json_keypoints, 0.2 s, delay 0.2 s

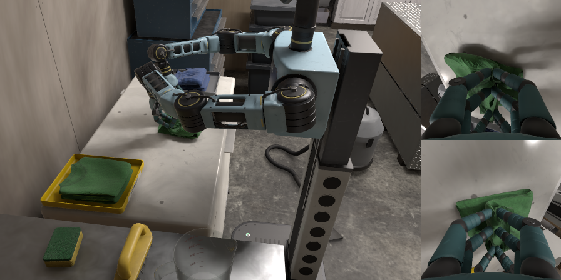R 490 -195 62, -27 17 -95, -96 0 27, 3, tips 18 -4 129, 19 15 130, -19 13 130, -19 -3 130. L 478 -81 60, -27 -17 -95, 96 0 -27, 1, tips 18 10 129, 19 -7 131, -19 -5 130, -19 6 130. Base. Camera 193 983 764, 10 -80 -59, -99 -13 1
{"right": {"points": [522.5, -214.7, 175.3, 501.1, -194.6, 58.4, 478.9, -194.7, 64.7], "thumb": [18.0, -4.1, 129.1], "index": [18.6, 15.1, 129.8], "middle": [-18.6, 13.2, 129.9], "ring": [-18.6, -3.1, 130.1]}, "left": {"points": [510.9, -60.8, 173.6, 488.4, -81.4, 57.1, 468.5, -81.5, 62.8], "thumb": [18.3, 10.3, 129.4], "index": [18.6, -6.6, 130.6], "middle": [-18.6, -5.4, 130.2], "ring": [-18.6, 6.0, 130.1]}, "base": [0.0, 0.0, 0.000]}

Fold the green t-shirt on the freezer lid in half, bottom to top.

{"right": {"points": [521.5, -213.4, 177.2, 529.2, -195.2, 54.4, 465.6, -195.3, 67.6], "thumb": [18.4, -29.9, 131.0], "index": [18.6, 29.8, 130.9], "middle": [-18.6, 29.8, 131.0], "ring": [-18.6, -30.2, 131.0]}, "left": {"points": [509.3, -62.7, 176.2, 517.6, -80.6, 53.4, 453.9, -81.2, 66.4], "thumb": [18.3, 29.6, 131.2], "index": [18.6, -29.9, 130.8], "middle": [-18.6, -28.7, 130.9], "ring": [-18.6, 29.4, 130.9]}, "base": [0.0, 0.1, 0.000]}
